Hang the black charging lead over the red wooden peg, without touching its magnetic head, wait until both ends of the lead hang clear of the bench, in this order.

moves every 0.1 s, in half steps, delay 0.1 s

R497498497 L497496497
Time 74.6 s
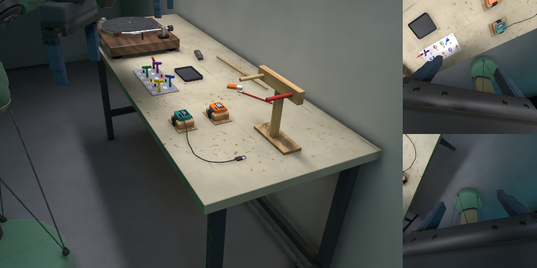C534 R447578407500600500477500403110e371541308 L474587550500600500477500403110e406552655

R503504506500502500500
R513514518500504500500
R528530534500508500500 L497498500
R541544550500512500491
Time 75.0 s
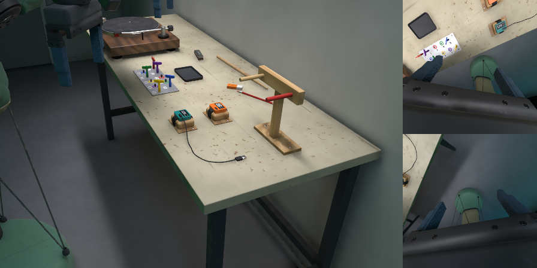C534 R449580409500600500475500403110e374541309 L474587550500600500477500403110e406552655

R552556562500518500500e577508547
R556558566501522499489e578504554
R556560569501524499500
R558562570501526499488
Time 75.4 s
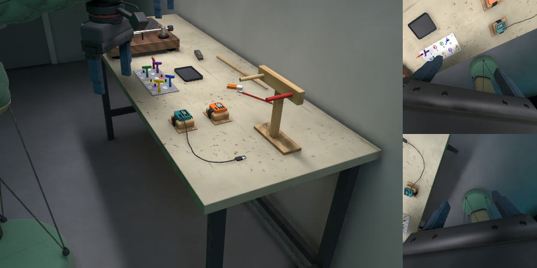C534 R461592422499600500462499407090e387542317 L474588550500600500477500403110e406552655

R558562570501530499500
R560562570500532497487
R560564570500532497500e577518572
R559566569501530499488
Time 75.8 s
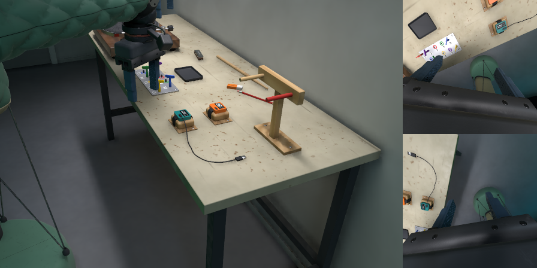C534 R473605437499600500444499417065e403545329 L474587550500600500477500403110e406552655

R555570568501532499500
R553574563501530499490
R549580556501528499500
R546584554500528497493
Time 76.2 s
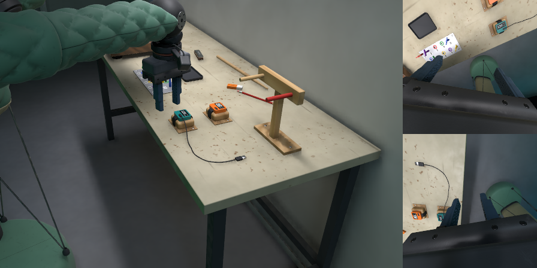C534 R485621450499600500428499431043e416550343 L474587550500600500477500403110e406552655

R543590551500526497500e555550568
R541592547501522499500e549550565
R537596543501518499500
R531598537501512499500
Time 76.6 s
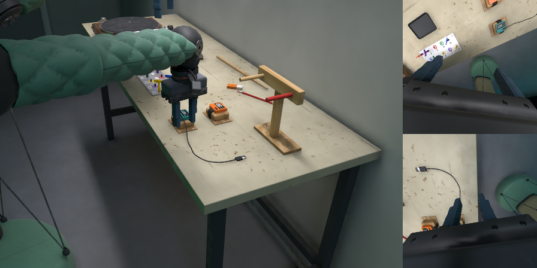C534 R495640461499600500417499445036e426559355 L474587550500600500477500403110e406552655

R525598532501508499500
R521588522
R513570515
R507548510
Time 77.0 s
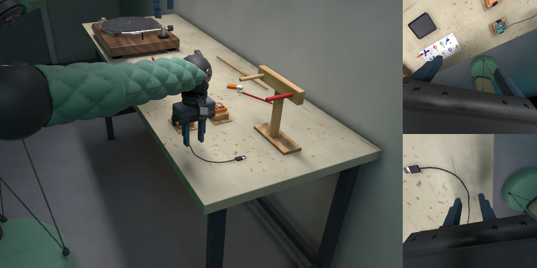C534 R500659467499600500414500449036e432570363 L474587550500600500477500403110e406552655

R502526504
hold
R499498499
hold
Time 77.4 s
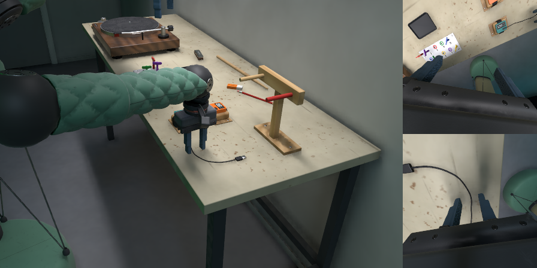C534 R501665468500600500414500449036e434575366 L474587550500600500477500403110e406552655

hold
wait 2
R497494497
R496494496
hold
